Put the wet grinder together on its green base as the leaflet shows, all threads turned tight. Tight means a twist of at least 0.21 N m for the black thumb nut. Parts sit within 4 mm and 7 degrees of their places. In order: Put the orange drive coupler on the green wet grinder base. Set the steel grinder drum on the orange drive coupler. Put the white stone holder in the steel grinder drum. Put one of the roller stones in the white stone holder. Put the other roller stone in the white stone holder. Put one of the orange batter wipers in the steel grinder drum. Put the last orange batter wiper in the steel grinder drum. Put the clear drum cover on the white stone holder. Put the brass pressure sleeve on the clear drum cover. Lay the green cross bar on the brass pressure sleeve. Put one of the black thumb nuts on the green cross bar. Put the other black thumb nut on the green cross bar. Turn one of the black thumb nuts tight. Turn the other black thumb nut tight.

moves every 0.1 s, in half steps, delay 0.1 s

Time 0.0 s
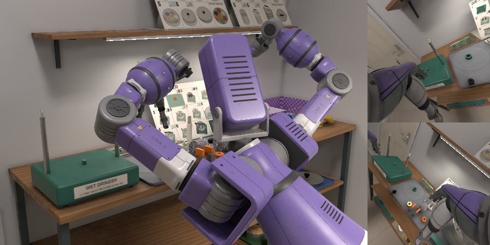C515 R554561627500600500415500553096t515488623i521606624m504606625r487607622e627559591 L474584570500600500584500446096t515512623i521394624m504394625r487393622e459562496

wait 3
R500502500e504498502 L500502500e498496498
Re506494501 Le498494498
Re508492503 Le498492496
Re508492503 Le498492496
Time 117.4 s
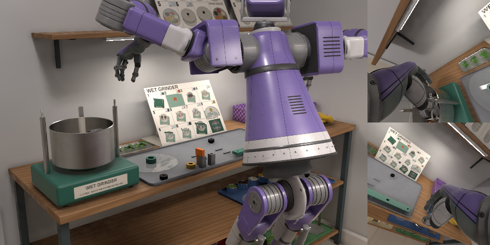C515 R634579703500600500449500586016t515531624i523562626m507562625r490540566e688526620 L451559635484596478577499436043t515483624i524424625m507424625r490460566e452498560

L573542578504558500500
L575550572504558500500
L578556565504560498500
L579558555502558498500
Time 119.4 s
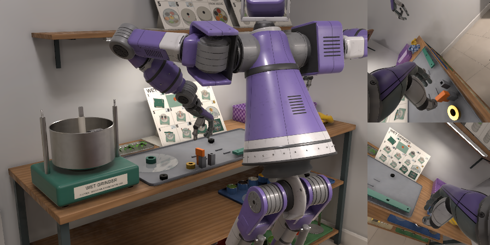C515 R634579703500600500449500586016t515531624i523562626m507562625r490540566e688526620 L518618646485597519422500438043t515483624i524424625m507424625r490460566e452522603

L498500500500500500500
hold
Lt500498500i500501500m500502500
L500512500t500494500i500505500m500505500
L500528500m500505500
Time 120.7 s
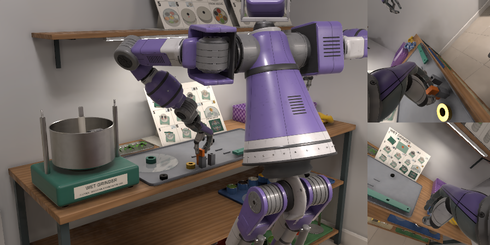C515 R634579703500600500449500586016t515531624i523562626m507562625r490540566e688526620 L518633646485597519422500438017t515470625i524438625m507439626r490460566e455532609

Lt500495500i500505500m500506500
Lt500497500i500505500m500501499
Lt500496499i499501500m499503499
Lt501487496i498504498m499507497r500500498
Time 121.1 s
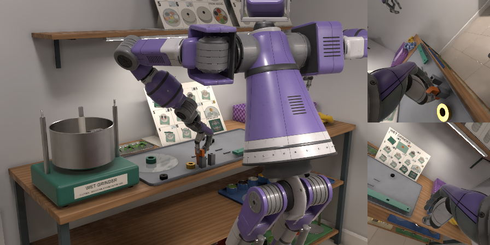C515 R634579703500600500449500586016t515531624i523562626m507562625r490540566e688526620 L518633646485597519422500438011t515468625i525442626m507442626r490460566e455532609

Lt502479492i498508496m499511495r500500497
Lt502477491i498511496m499513494
L500500500i498511496r500500497
L500490500i498512496m499513494r500500497
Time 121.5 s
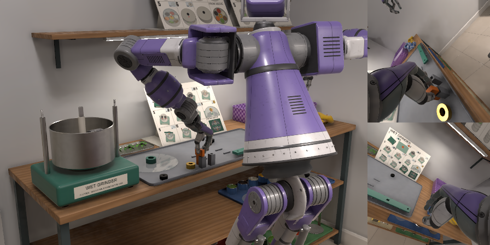C515 R634579703500600500449500586016t515531624i523562626m507562625r490540566e688526620 L518633646485597519422500438008t516466624i524441625m506443626r490460563e455532609

L500476500
L498460500r500500497
L496450500
L480438504
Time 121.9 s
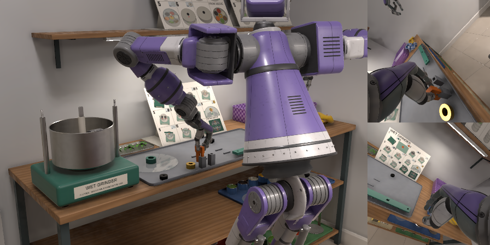C515 R634579703500600500449500586016t515531624i523562626m507562625r490540566e688526620 L518628646485597519422500438008t516466624i524442625m506443626r490460560e455526608

L461426511t501477491r500499498
L441420513
L429420510
L422422505500502502500r500499499
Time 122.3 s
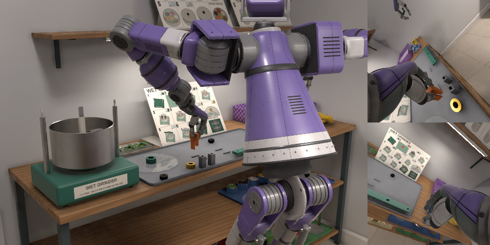C515 R634579703500600500449500586016t515531624i523562626m507562625r490540566e688526620 L507611648485597519422500438008t515466624i524442625m506443626r490459557e453508597

L416422504
L413428500
L407430499r500499499
L407436493498500502500
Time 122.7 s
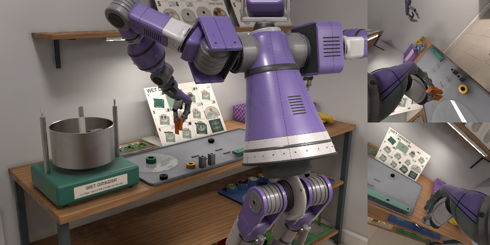C515 R634579703500600500449500586016t515531624i523562626m507562625r490540566e688526620 L492597648485597520421501439008t515466624i524442625m506443626r490458557e455493582

L402438489
L400442485e515466442
L397446482498500504500
L397450476
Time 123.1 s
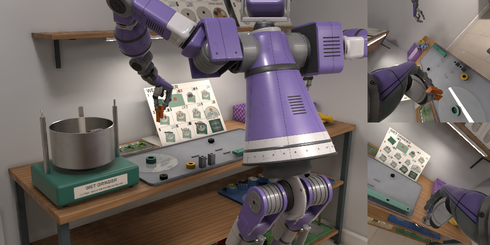C515 R634579703500600500449500586016t515531624i523562626m507562625r490540566e688526620 L473585646485597520421500439008t515466624i524442625m506443626r490457556e458486570

L394454474
L394458470500500502500
L396464468
L395470464
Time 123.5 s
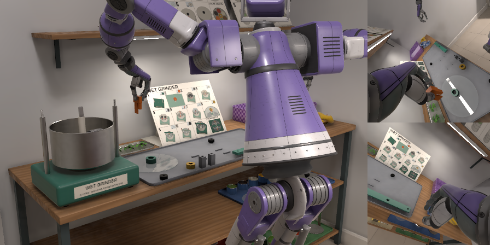C515 R634579703500600500449500586016t515531624i523562626m507562625r490540566e688526620 L449575639483596521421500439008t515466624i524442625m506443626r490457556e458485561

L395474460498500502500
L394480456
L396484454
L398492449500500502500
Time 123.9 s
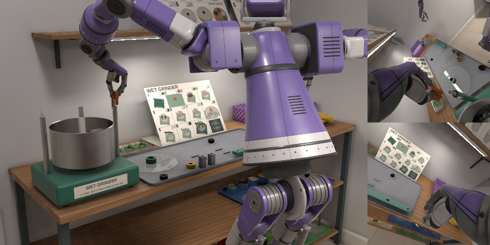C515 R634579703500600500449500586016t515531624i523562626m507562625r490540566e688526620 L430570631483596521421499439008t515466624i524442625m506443626r490457556e456490558

L399498447500502504500
L403510445
L405518445
L422528451
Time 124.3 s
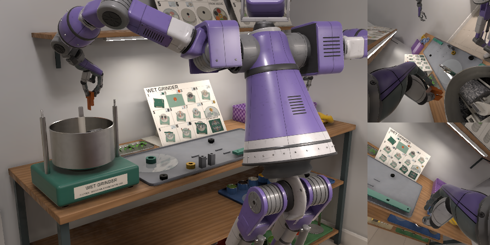C515 R634579703500600500449500586016t515531624i523562626m507562625r490540566e688526620 L408571619482596522420499440008t515466624i524442625m506443626r490457556e451500558

L443538462
L469550479
L487562491
L496560498
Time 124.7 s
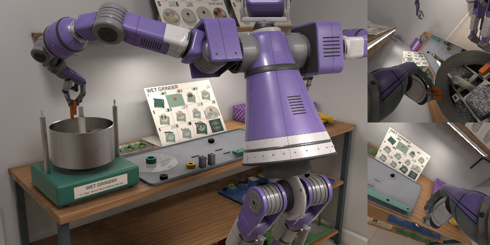C515 R634579703500600500449500586016t515531624i523562626m507562625r490540566e688526620 L400579614482596522420499440008t515466624i524442625m506443626r490457556e447510560

L500544500
L500526500
L502510502
hold
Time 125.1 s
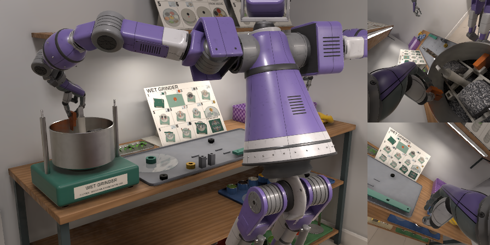C515 R634579703500600500449500586016t515531624i523562626m507562625r490540566e688526620 L400587614482596521420498440008t515466624i524442625m506443626r490457556e446513560

L500500500
hold
L498508502
L496518504
L496534502500502500500t501478492
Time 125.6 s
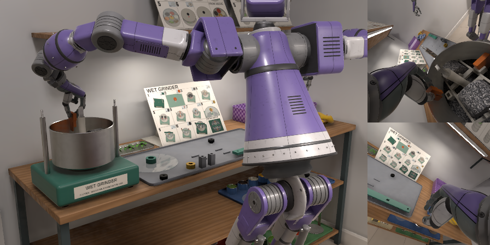C515 R634579703500600500449500586016t515531624i523562626m507562625r490540566e688526620 L400589614482596521420498440008t515466624i524442625m506443626r490457556e446514561

L496544502
L498544500
L498534500
L500524500
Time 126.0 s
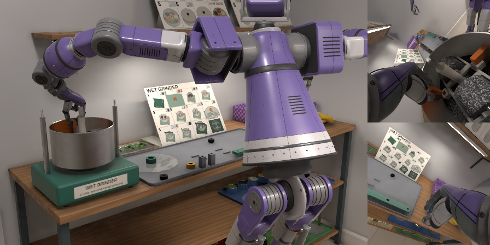C515 R634579703500600500449500586016t515531624i523562626m507562625r490540566e688526620 L399596614482596521420498441008t515466624i524442625m506443626r490457556e445519564

L500518500
L500510500
hold
hold
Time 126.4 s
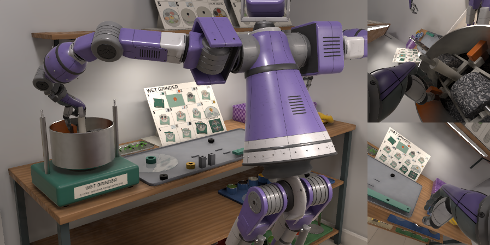C515 R634579703500600500449500586016t515531624i523562626m507562625r490540566e688526620 L399600614482596522420498441008t515466624i524442625m506443626r490457556e445520565

L500510500
L500520500
L500524500
L500522500
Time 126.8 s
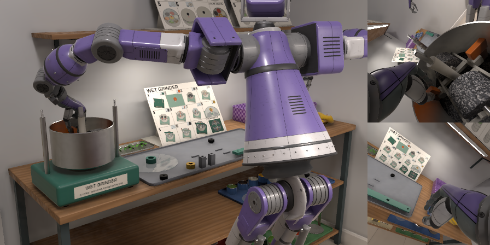C515 R634579703500600500449500586016t515531624i523562626m507562625r490540566e688526620 L399603614482596522420498441008t515466624i524442625m506443626r490457556e444522566

hold
L500504500
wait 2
Lt500488496i499506498m500507497
L500498500t501500500i500501500m500501500
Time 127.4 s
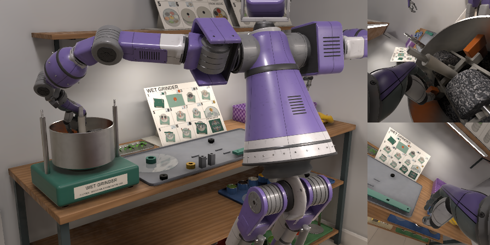C515 R634579703500600500449500586016t515531624i523562626m507562625r490540566e688526620 L400604615482596522420498441008t515466624i524442625m506443626r490457556e444523566

Lt500501500i500499500m500499500
L500496500t500501500i500498500m500498500
L500486500t500501500i500497500m500497500
L500470500t500502500i500497500m500497500
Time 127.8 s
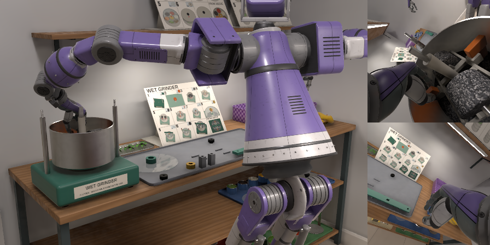C515 R634579703500600500449500586016t515531624i523562626m507562625r490540566e688526620 L399603614482596521420498441013t515469625i524440625m506441626r490457556e444522566

L502438502500498500500t500507499i500492500m500491499r500501504
L508412501500496498500t500512500i500487500m500487499r500503506e511444475
L521396506498492496500t500516500i500483500m500483499r500503507e519422476
L537394506496490496500t500517500i500482500m500482500r500501505
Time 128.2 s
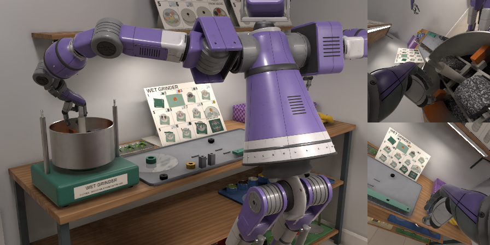C515 R634579703500600500449500586016t515531624i523562626m507562625r490540566e688526620 L401587615482596521421499438037t515480625i524428626m506428625r490460561e447511561

L559402509496488496500t500518500i499482500m500482500r500500504
L578414511495486494500m500487500
L592434512495484493500r500500502
L604448514495484493500
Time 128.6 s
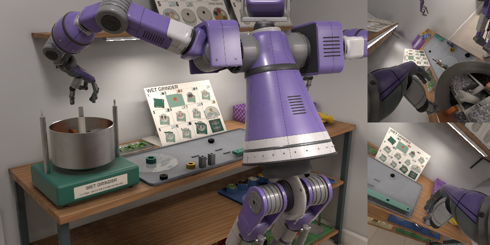C515 R634579703500600500449500586016t515531624i523562626m507562625r490540566e688526620 L413571617483597516427498432070t515496625i523411626m506410625r490460565e456492554

L612466515495484493500
L617478517495484493500
L617490517495484493500
L615500517497486492500e540464483
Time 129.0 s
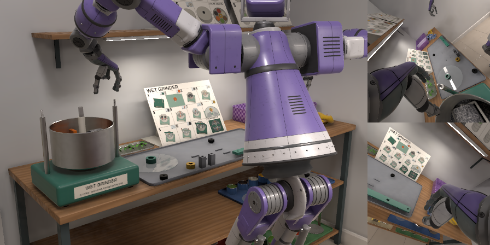C515 R634579703500600500449500586016t515531624i523562626m507562625r490540566e688526620 L436565619485598511436499423073t515498625i523410626m506409625r490460566e467478550

L617510519497486492500e527482475
L615518519497486492500e518490480
L607520518497484494500e514486498
L597520517497486494500
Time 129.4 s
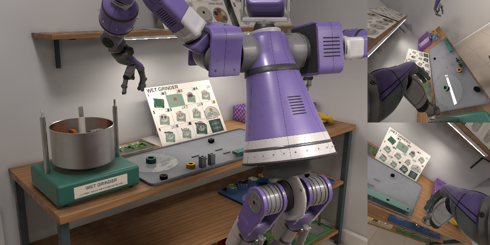C515 R634579703500600500449500586016t515531624i523562626m507562625r490540566e688526620 L460567623489599507444499417073t515498625i523410626m506409625r490460566e472474548

L574514514499490494500
L547510509500494496500
L523504503
hold
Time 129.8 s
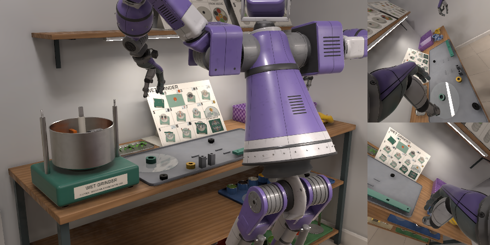C515 R634579703500600500449500586016t515531624i523562626m507562625r490540566e688526620 L473570625490599505450500413073t515498625i523410626m506409625r490460566e473471551

hold
hold
L498500500
L493500505504494500500
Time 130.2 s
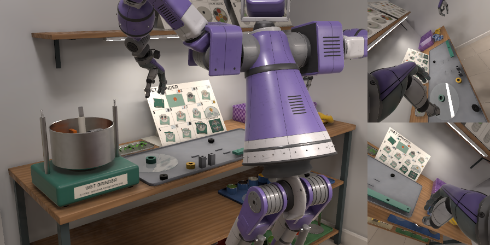C515 R634579703500600500449500586016t515531624i523562626m507562625r490540566e688526620 L473570625491599505450500413073t515498625i523410626m506409625r490460566e473472550

L483498510512486497500
L472498517520476496500
L460500523526468495500
L453504526529460493500
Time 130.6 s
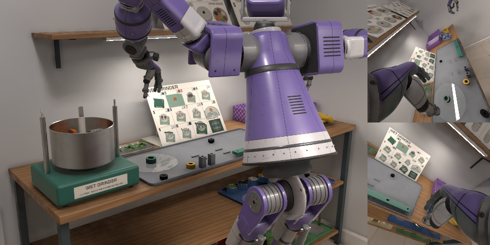C515 R634579703500600500449500586016t515531624i523562626m507562625r490540566e688526620 L467570630492598518467514407073t515498625i523410626m506409625r490460566e469478544

L447508526529452491500
L447520526529448487500
L453532528524446483500e453610459
L465548528518446480500e453622473
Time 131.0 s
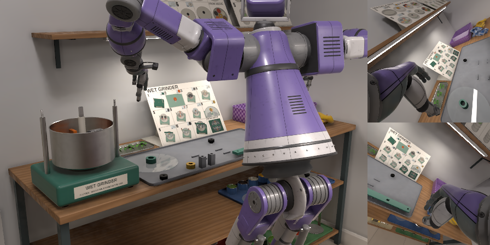C515 R634579703500600500449500586016t515531624i523562626m507562625r490540566e688526620 L457574636493594533505534406073t515498625i523410626m506409625r490460566e461496534

L481564530509448477500e451628496
L504572532501456478500e455624515
L526576537492464479500e456620537
L547578537484474480500e460612559
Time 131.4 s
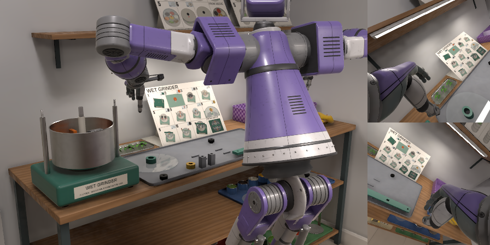C515 R634579703500600500449500586016t515531624i523562626m507562625r490540566e688526620 L459589642499595531537529412073t515498625i523410626m506409625r490460566e451521536

L562570533478482484500
L570562528475490491500
L571550522473496497500e482560585
L564538515474502501500e487540582
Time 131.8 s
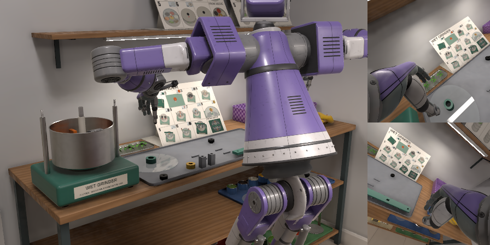C515 R634579703500600500449500586016t515531624i523562626m507562625r490540566e688526620 L471601647504599516544512411073t515498625i523410626m506409625r490460566e446538552

L552524510476504505500e493526575
L543522503478506505500e495520559
L528510501487504506500e499508544
L518506500492502503500
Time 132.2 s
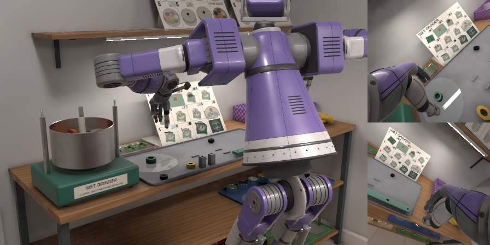C515 R634579703500600500449500586016t515531624i523562626m507562625r490540566e688526620 L480605648501600502541501409073t515498625i523410626m506409625r490460566e445542564

hold
L502502500498502500500
hold
L500498500500500500500
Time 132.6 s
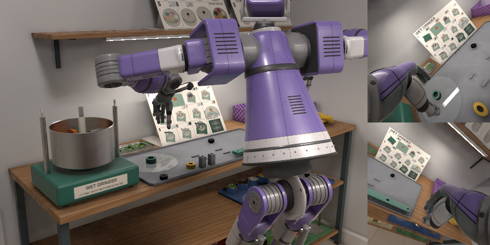C515 R634579703500600500449500586016t515531624i523562626m507562625r490540566e688526620 L481605647500600500540500408073t515498625i523410626m506409625r490460566e445542566

L498500502
L494508505
L489518507
L478536515
L465552524
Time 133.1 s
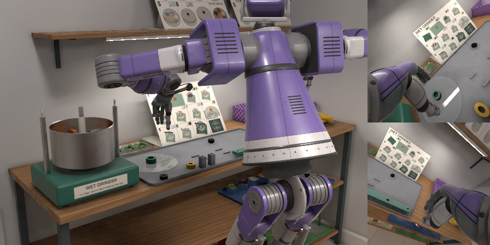C515 R634579703500600500449500586016t515531624i523562626m507562625r490540566e688526620 L480607649500600500541500409073t515498625i523410626m506409625r490460566e445543566

L455568529
L453574532
L457568529
L463558526
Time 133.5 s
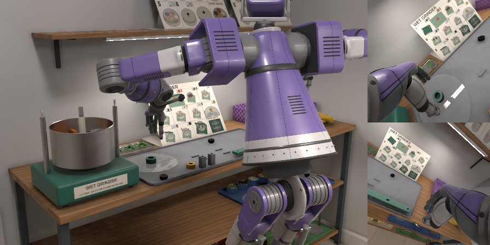C515 R634579703500600500449500586016t515531624i523562626m507562625r490540566e688526620 L470623655500600499541499409073t515498625i523410626m506409625r490460566e446548570

L472542519
L483526512
L491512505
hold
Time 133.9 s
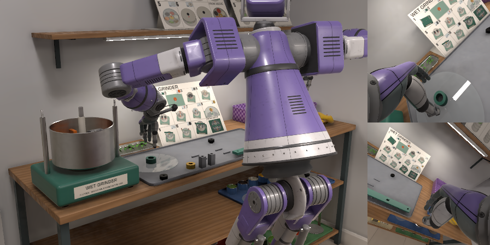C515 R634579703500600500449500586016t515531624i523562626m507562625r490540566e688526620 L465629658500600500541500409073t515498625i523410626m506409625r490460566e447551572

L500502500
hold
Lt500499500i500501500m500502500
L500508500t500496500i500504500m500505500
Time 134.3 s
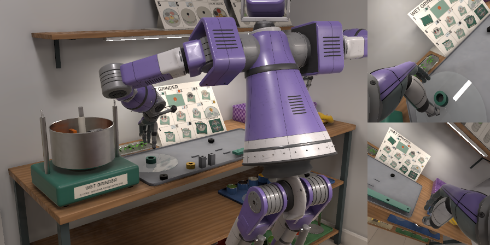C515 R634579703500600500449500586016t515531624i523562626m507562625r490540566e688526620 L465629658500600500541500409073t515498625i523410626m506409625r490460566e447551572

L502522500e501504508
L502544500t500496500i500504500m500505500
L500560500t500496500i500504500m500505500
L502566500t500496500i500504500m500505500
